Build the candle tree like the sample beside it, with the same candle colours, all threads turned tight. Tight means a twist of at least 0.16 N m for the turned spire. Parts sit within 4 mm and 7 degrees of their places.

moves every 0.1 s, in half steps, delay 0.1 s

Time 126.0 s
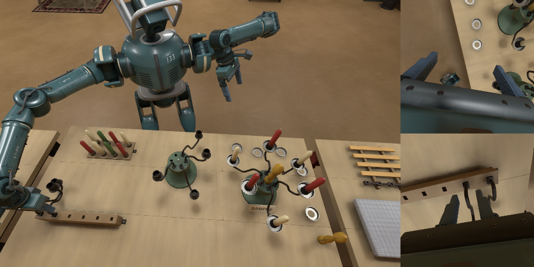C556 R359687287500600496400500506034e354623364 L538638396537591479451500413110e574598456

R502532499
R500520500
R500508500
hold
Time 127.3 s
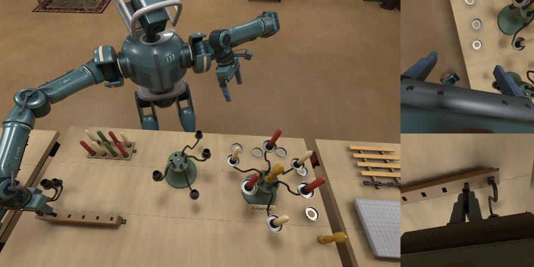C556 R360685287500600496400500506008e353622364 L538638396537591479451500413110e574598456

R607474552503486501500e491466514
R617476557503486501500e501466508
R623478559502484499500e508472503
R623480561504484499500e517478495
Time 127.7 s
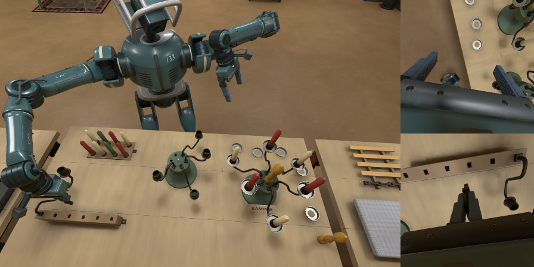C556 R380678298499600496400499496008e350615368 L538638396537591479451500413110e574598456

R623480561504484499500e525476492
R623480561504484499500e537474485
R621480560502484499500
R623480561502484499500
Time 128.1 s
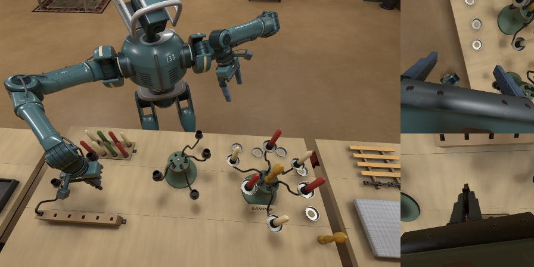C556 R407674310500600498401500484008e355609366 L538637396537591479451500413110e574598456

R621480560503484501500
R621482560503484501500
R621482561502484499500e579474482
R621482560502484499500e585474486
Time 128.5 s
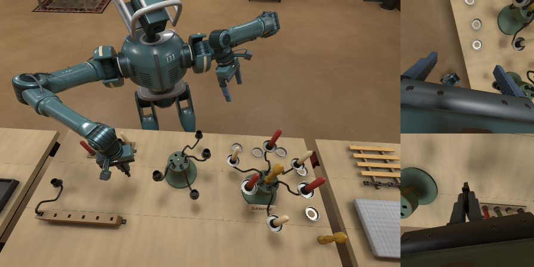C556 R433670323500600498404499473008e369605362 L538638396537591479451500413110e574598456

R623482561502484499500e592480489
R618486558502484499500e594488493
R605488553502486499500e587490497
R589490544502488499500
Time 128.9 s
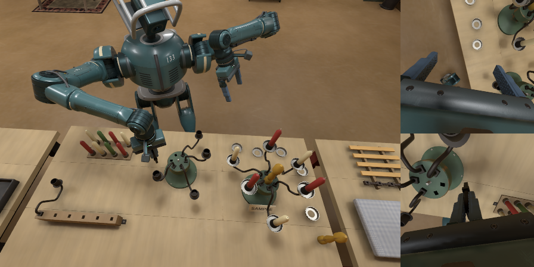C556 R459666336500600499408499461008e388600359 L538638396537591479451500413110e574598456

R565494532502492499500
R540498520502496499500
R518500508
R505500502
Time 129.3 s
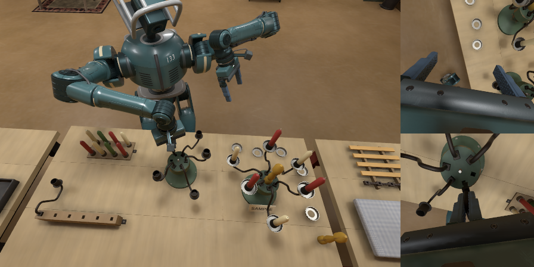C556 R474665344500600500410500456008e402600360 L538638396537591479451500413110e574598456

hold
hold
R498496501508498503500
R498496501516498507500
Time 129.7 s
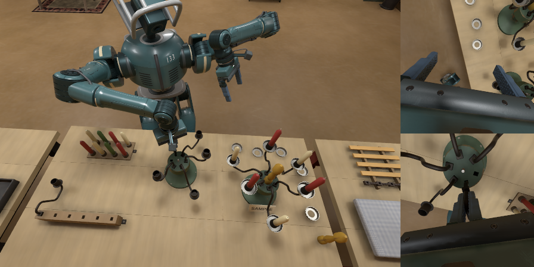C556 R474665344500600501410500456008e402600360 L538638396537591479451500413110e574598456

hold
R500500500505500502500
hold
R500498500
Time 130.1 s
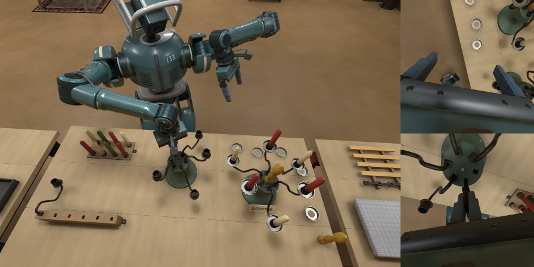C556 R474665344497600508411501455008e404601359 L538638396537591479451500413110e574598456

R500500500
R502506499
R502516499
R502520499
R499520498501500502500
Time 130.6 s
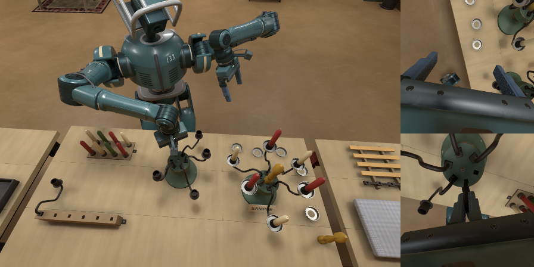C556 R474667344497600508411501455008e404602359 L538638396537591479451500413110e574598456

R499518498
R500514500
R500508500
hold
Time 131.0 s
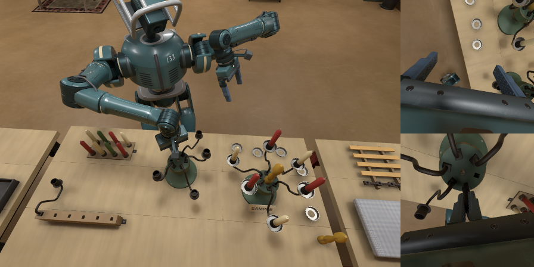C556 R474670344496600508411500455008e405604358 L538638396537591479451500413110e574598456

hold
hold
R500516500
R500530500
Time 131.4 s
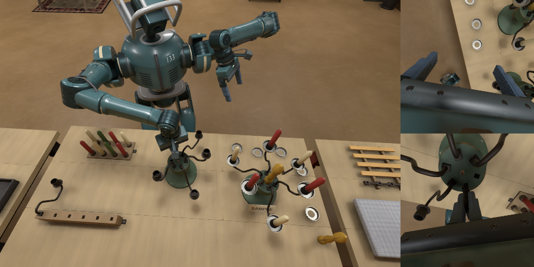C556 R474672344496600508411500455008e405605358 L538638396537591479451500413110e574598456

R500528500
R500516500
hold
R499506498500500500514
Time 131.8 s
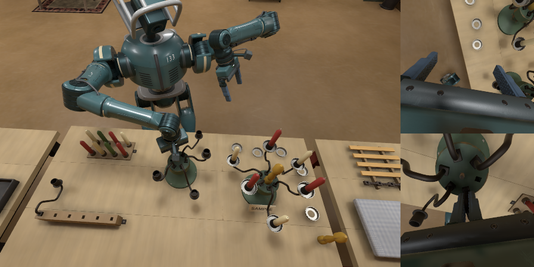C556 R474676344496600508411500455008e405606357 L538638396537591479451500413110e574598456

hold
hold
hold
R501494502
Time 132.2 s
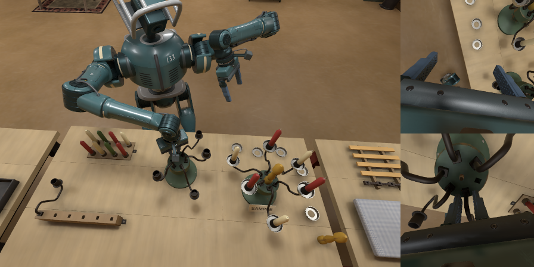C556 R474677344496600508411500455022e405607357 L538638396537591479451500413110e574598456

R500470500
R497444499
R484430493500502500500
R464432484500504500512
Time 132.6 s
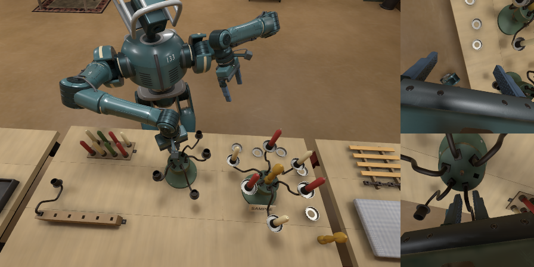C556 R473667343496600508410500456022e403603358 L538638396537591479451500413110e574598456

R429454468499508498500
R399480456497512499500e410486506
R381500450497514499500e400496508
R380510449497514499500e401506511
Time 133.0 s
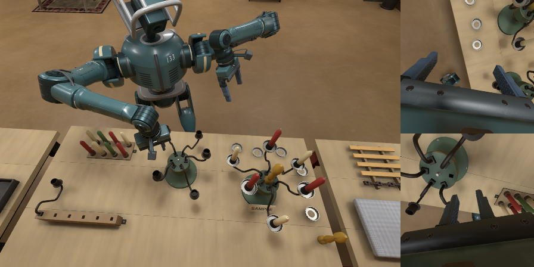C556 R457661336498600507408501462034e391600359 L538638396537591479451500413110e574598456

R380516449497514499500
R382516448496514501500
R383518450496514501500
R381520450496514501500
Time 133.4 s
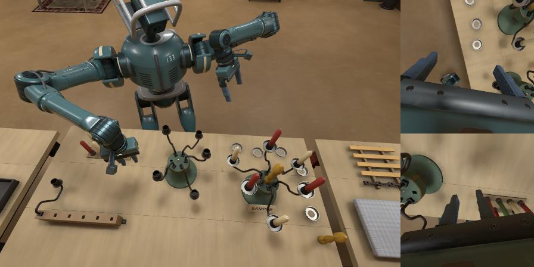C556 R431664325499600505404500471034e371602362 L538638396537591479451500413110e574598456

R381522450497514499500
R383522450496512500500e441522524
R383522450496512501500e452518521
R383520450496514501500e458522519
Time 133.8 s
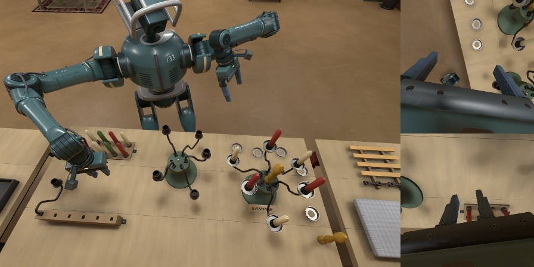C556 R403669313500600502402500482034e353609368 L538637396537591479451500413110e574598456

R383522450496514500500e464524517
R383524450496514500500
R383524450496514501500
R383524450496514501500
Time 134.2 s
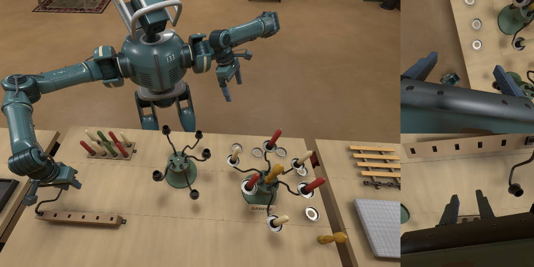C556 R381673304500600500400500491034e347613371 L538638396537591479451500413110e574598456

R383524450496514500500
R386524453496512500500
R401522458496512501500
R421520463496510501500
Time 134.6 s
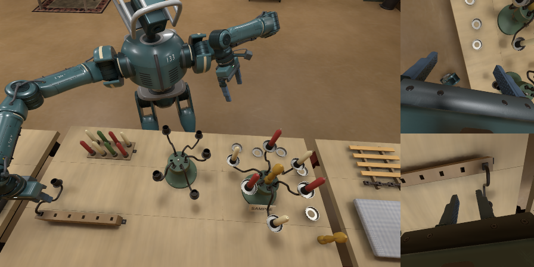C556 R353679292500600498400500502034e347620369 L538637396537591479451500413110e574598456

R447518474498506501500
R470516484498504501500
R488510492
hold
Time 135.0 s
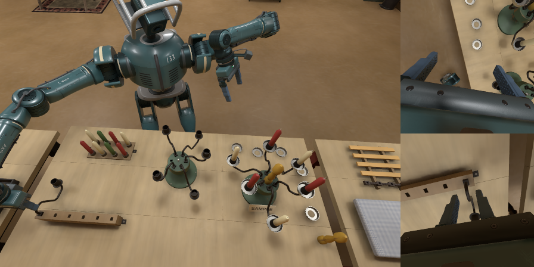C556 R345682289500600496400500506034e351623365 L538638396537591479451500413110e574598456

hold
hold
hold
R501520497
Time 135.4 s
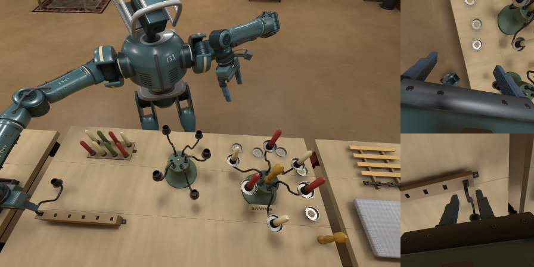C556 R345682288500600496400500506034e351623365 L538638396537591479451500413110e574598456

R503542497
R503552497
R501546497500500500466
R500534500
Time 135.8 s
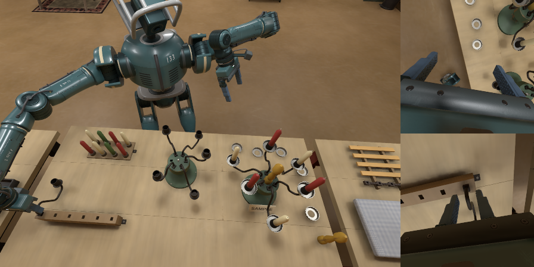C556 R346691288500600496400500506034e352627364 L538638396537591479451500413110e574598456

R500520500
hold
hold
hold
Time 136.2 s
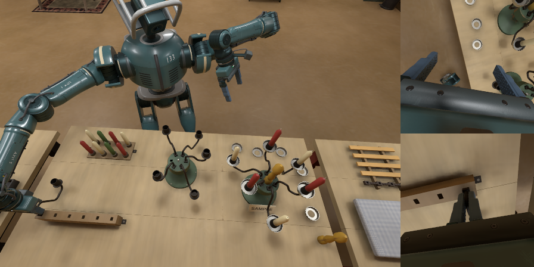C556 R346695288500600496400500506008e352629364 L538638396537591479451500413110e574598456

hold
hold
R500484500
R500464500
R501446502e499470503
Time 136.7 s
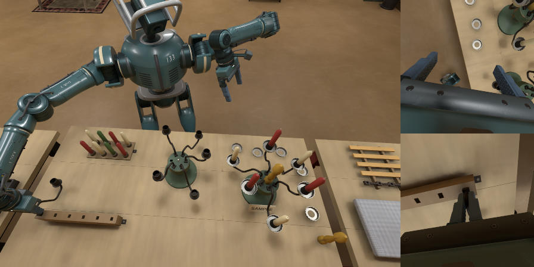C556 R346693288500600496400500506008e352628364 L538638395537591479451500413110e574598456

R506438504500496500500
R541448516502484499500
R579466531502472499500
R605476542503464501500
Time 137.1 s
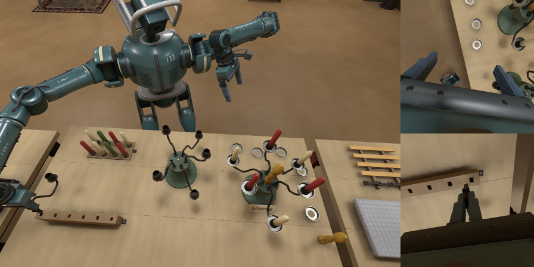C556 R351682290500600496400500498008e350622366 L538638395537591479451500413110e574598456

R613478545503460501500
R618478548502456499500
R617480546502456499500e507476501
R620482547502456499500
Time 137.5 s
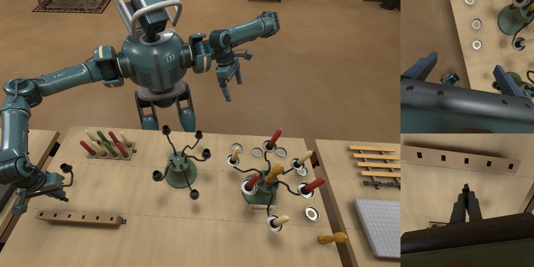C556 R376677300501600497405500468008e346617371 L538638396537591479451500413110e574598456

R617482546502458499500
R617482546503458501500
R617482546503458501500
R617482546503458501500e549476476
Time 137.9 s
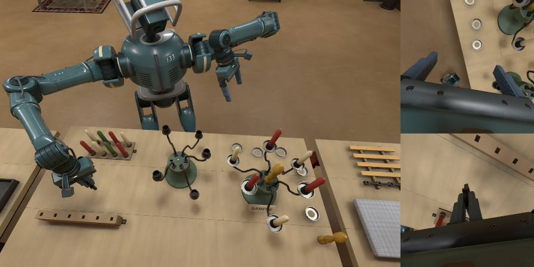C556 R401673310501600498420499440008e350613368 L538638396537591479451500413110e574598456

R620482547502456499500e557474475
R620482547502456499500
R617484546503458501500
R617484546503458501500
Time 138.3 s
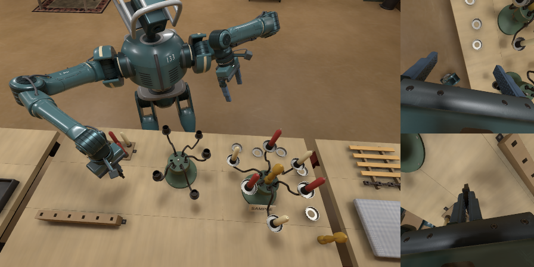C556 R429669321501600499447500415008e366607362 L538638396537591479451500413110e574598456

R618484548501456502500
R618484548500456500500e588484482
R613486545500460500500e590486488
R599488538500464500500e583492493
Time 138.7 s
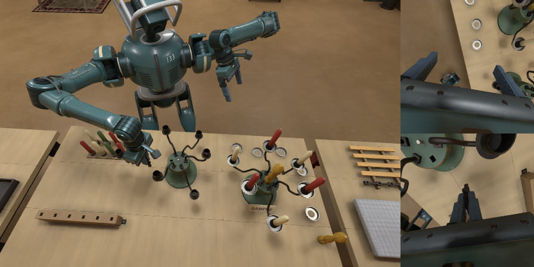C556 R452666330500600500473500404008e380605358 L538637396537591479451500413110e574598456

R582492534501470502500e571498495
R559496524500478500500e553500498
R536500514500486500500
R516500507
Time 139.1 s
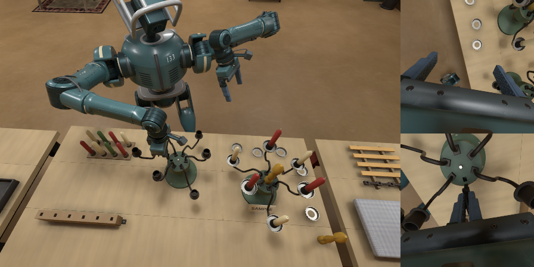C556 R468665336500600500492500400008e395604357 L538638396537591479451500413110e574598456

R505498502
hold
hold
R499508498501498502500
R499516496500498504500
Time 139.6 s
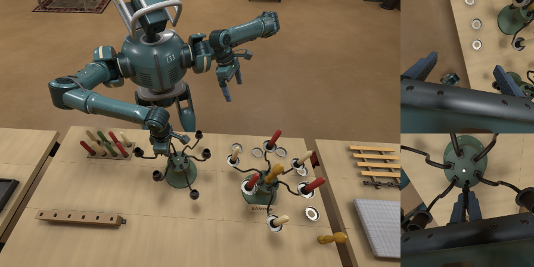C556 R469665337500600500494500400008e397605357 L538638396537591479451500413110e574598456

R500520496500500504500
R501520497
R502518499501500502500
R500516500
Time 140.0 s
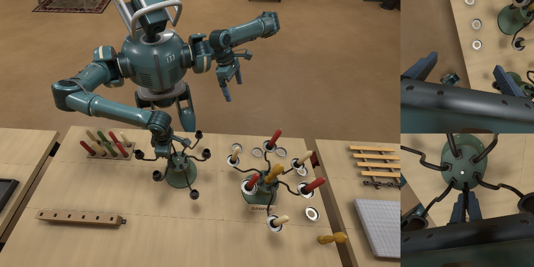C556 R469669336498600500494500400008e398606356 L538638396537591479451500413110e574598456

R500512500
hold
hold
hold
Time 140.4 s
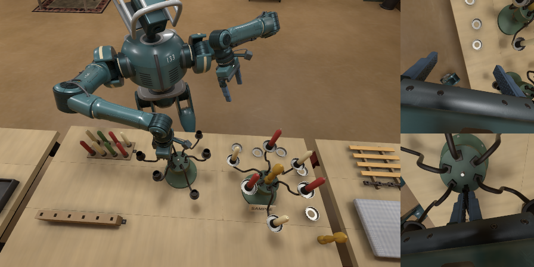C556 R469672336498600500495500400008e398607356 L538638396537591479451500413110e574598456

R497514499 L504514490500500500475
R497530499 L511532478500502500500
R497530499 L518566465
R499516498 L521594455500504500500
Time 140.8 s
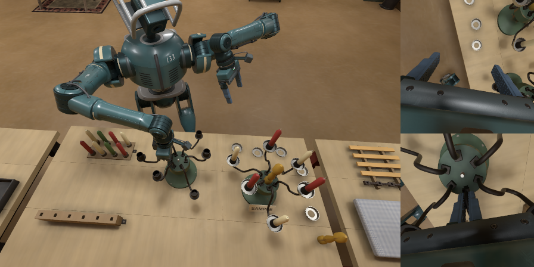C556 R469676336498600500495500400008e398610355 L539642392537591479451500413093e575601453

R499508498 L522612452499504498500e512530471
R499504498499500503514 L523616454499504498500e509528468
L523616454500504500500e511544463
R500496500500500500500 L523616454500504500500e509552458
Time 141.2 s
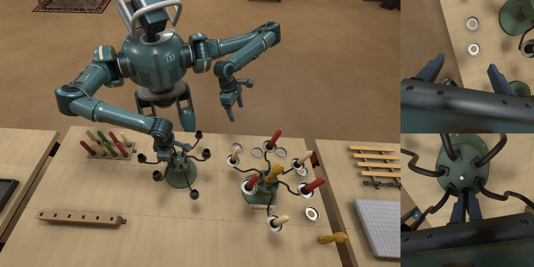C556 R469677336497600500494500400016e399610355 L544666383536591479448501414085e577609446

R501470502 L523620456500504500500e510562460
R496446501499504498500 L520614458497504499500
R479446496499522492500 L518600465497504499500
R456458487499542486540 L514584471e499544470
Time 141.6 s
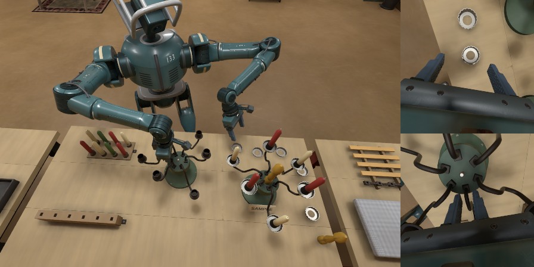C556 R468670336499600500491500400022e395606356 L548691373536591478446500416085e578620437

R439466481494558481540 L509558479e498538479
R430466481491568478540 L506538487500502500500
R425468480489570477540e397476533 L504516494
R423468475485572478540
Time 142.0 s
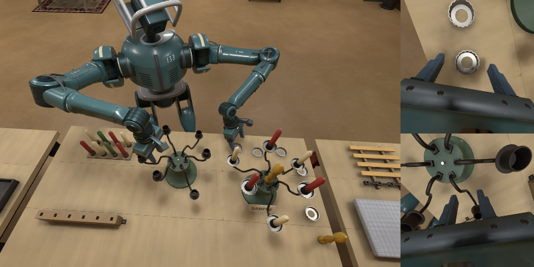C556 R457663333511599494455499411042e380603359 L550702370536591477445501417085e578625434

R423470475482572481534
R423472475481570484500
R428478477482562488500
R441484481484552491500
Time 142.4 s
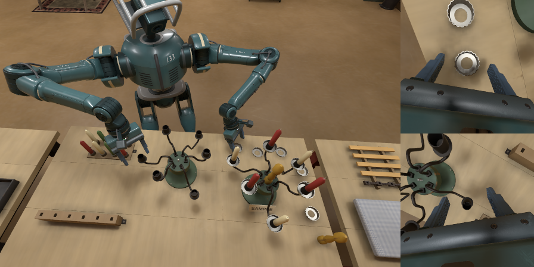C556 R440657327517595473416500445078e361599368 L550702369535591477445500417085e578625434

R458492487488538496500
R474496493493524499500
R488500496496512500500
hold
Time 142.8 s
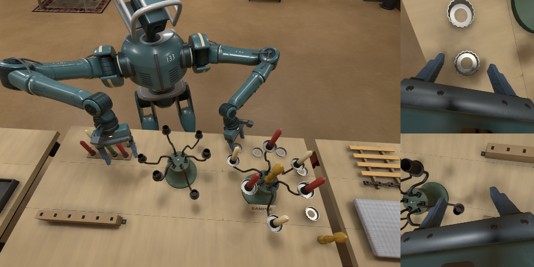C556 R431654324512591460404500472085e354599372 L550702369535591477445500417085e578625434

hold
R500500500
L499502498
L497516497
L497532497500500500495
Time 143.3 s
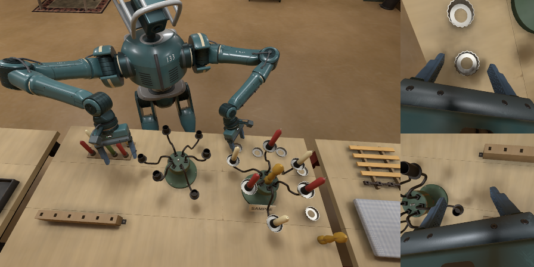C556 R430655324511591459403500474085e354599373 L550702369535591477445500417085e578625434

L499536498
L499532498498500501468
L500522500
L500512500500500500500
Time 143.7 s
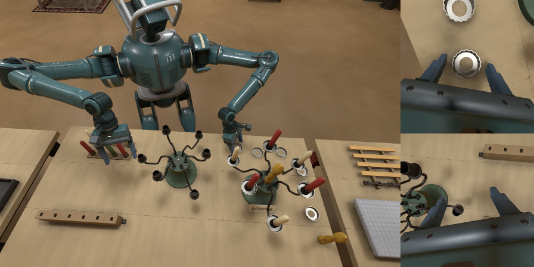C556 R430655324511591459403500474085e354599373 L550710369535591477445500417067e577628431

hold
hold
hold
L500490500500500500493
L498476501500500500504
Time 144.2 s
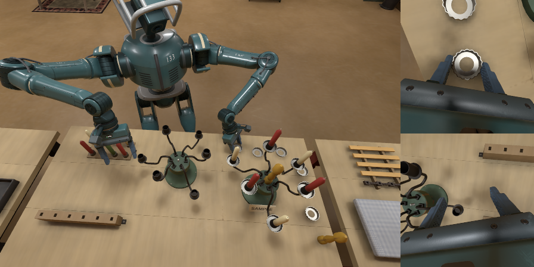C556 R430655324511591459403500474085e354599373 L550711369535591477445500417055e577628431

L496452501
L493434505
L480410510e500462517
L463396515500502500500e496454510
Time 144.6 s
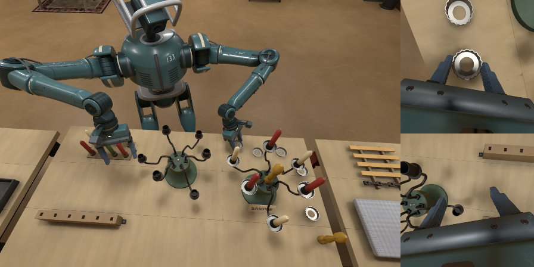C556 R430655324511591459403500474085e354599373 L548699370535591476445500417055e578623434

L439396514500506500500e489452494
L421408506503510501500e477452468
L406424492503512501500e465450445
L394436478500516500500e452450429
